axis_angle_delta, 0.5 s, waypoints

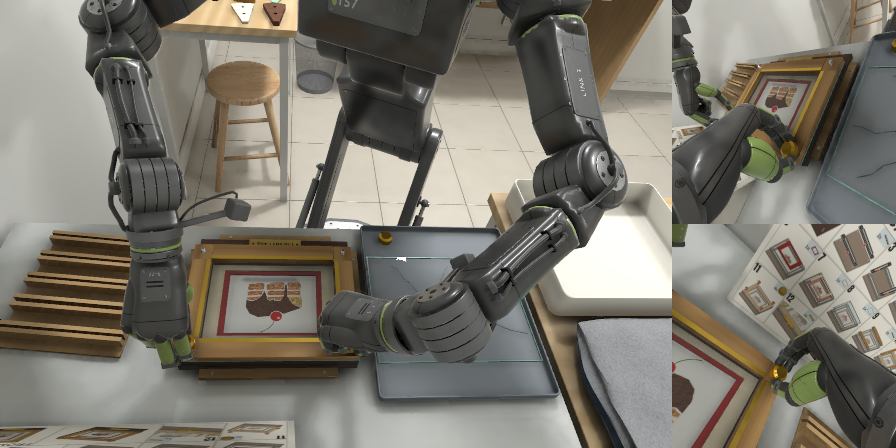R 619 -52 860, -1 1 -100, 87 49 0, 16, tips 16 31 124, 23 63 125, 6 62 125, -10 43 56, -22 42 51. L 521 157 859, 0 0 -100, 21 98 0, 15, tips 15 -31 124, 24 -63 125, 7 -60 125, -10 -43 56, -22 -42 51. Base. Camera 828 210 1452, -64 -20 -75, -39 92 9

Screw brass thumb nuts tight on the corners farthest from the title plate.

right position: 0.4 0.0 0.0; rotation: 0.01 -0.01 1.00 36.9; gripper: 0.1; thumb: -0.2 1.5 -0.5; index: -0.2 -0.9 -0.3; middle: 0.0 -0.5 -0.2; ring: 0.0 0.0 0.0; little: 0.0 0.0 0.0
left position: -0.2 0.1 -0.3; rotation: 0.51 0.75 -0.42 0.4; gripper: 0.1; thumb: 0.2 -1.6 -0.5; index: -0.2 1.2 -0.4; middle: 0.0 0.5 -0.1; ring: 0.0 0.1 0.0; little: 0.0 0.0 0.0
base: 0.0 0.0 0.0
